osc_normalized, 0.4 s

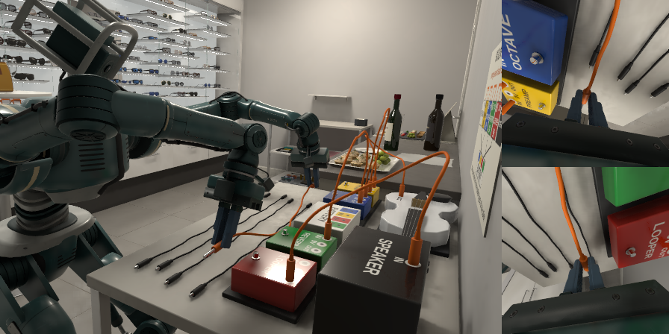R 490 -127 887, -9 -38 -92, 96 -27 2, 12. L 585 397 888, 12 37 -92, -99 9 -9, 13. Base. Camera 734 -720 1179, -30 93 -22, 95 32 4

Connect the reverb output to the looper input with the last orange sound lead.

[-0.234, -0.112, 0.265, 0.318, -0.124, -0.269, 1.00, -0.243, -0.257, 0.271, -0.357, 0.060, 0.234, 1.00, 0.000, 0.000, 0.000]
